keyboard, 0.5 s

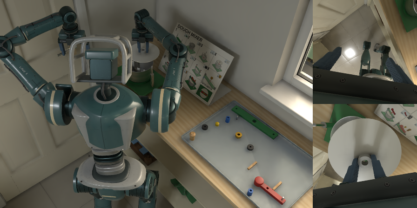R -78 1157 1499, 0 100 -1, 100 0 -9, 31. L -388 1026 1307, 0 100 0, 100 0 -10, 110. Base. Camera 2203, -1 73 69, 100 1 0

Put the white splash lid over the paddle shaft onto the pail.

R> a29 f9 w24 x31
